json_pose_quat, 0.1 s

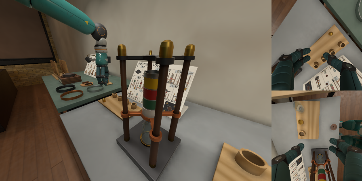R 399 -99 1065, 1 -1 -100, -100 4 -1, 68, tips 0 -43 145, 12 42 147, -12 42 146. L 411 517 923, -1 0 -100, 75 66 -1, 34, tips 0 26 145, 12 -25 146, -12 -25 147. Base. Head 43 23. Camera 176 63 1074, 67 63 -39, 68 -73 0
{"right": {"position": [0.399, -0.099, 1.065], "rotation": [0.001, 0.693, -0.721, 0.007], "gripper": 0.068, "thumb": [0.000, -0.043, 0.145], "index": [0.012, 0.042, 0.147], "middle": [-0.012, 0.042, 0.146]}, "left": {"position": [0.411, 0.517, 0.923], "rotation": [0.007, -0.410, -0.912, 0.001], "gripper": 0.034, "thumb": [0.000, 0.026, 0.145], "index": [0.012, -0.025, 0.146], "middle": [-0.012, -0.025, 0.147]}, "base": [0.000, 0.000, 0.000], "head": [0.752, 0.401]}

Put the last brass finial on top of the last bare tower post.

{"right": {"rotation": [0.002, 0.693, -0.721, 0.007], "thumb": [0.000, -0.044, 0.145], "middle": [-0.012, 0.042, 0.147]}, "left": {"position": [0.422, 0.558, 0.880], "rotation": [0.005, -0.348, -0.938, -0.002], "middle": [-0.012, -0.024, 0.146]}}
